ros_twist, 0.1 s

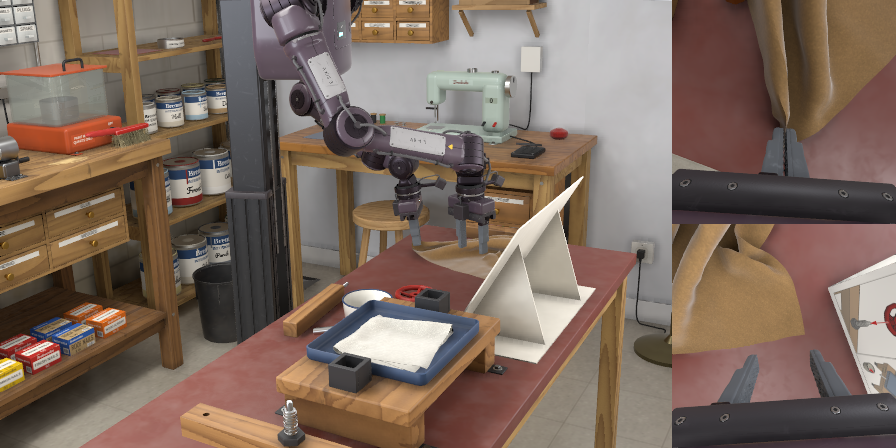R 451 -60 801, 4 3 -100, 80 -61 2, 57. L 289 96 754, 15 1 -99, 4 -100 0, 2. Base. Camera 645 -2004 1476, -25 92 -30, 97 25 -4

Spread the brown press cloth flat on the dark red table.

right_twist: {linear: {x: 0.026, y: 0.003, z: -0.032}, angular: {x: -0.03, y: 0.11, z: 0.17}}
right_gripper: {position: 0.036}
left_twist: {linear: {x: 0.004, y: 0.004, z: -0.002}, angular: {x: 0.00, y: 0.00, z: 0.00}}
left_gripper: {position: 0.000}
cmd_vel: {linear: {x: 0.000, y: 0.000}, angular: {z: 0.00}}
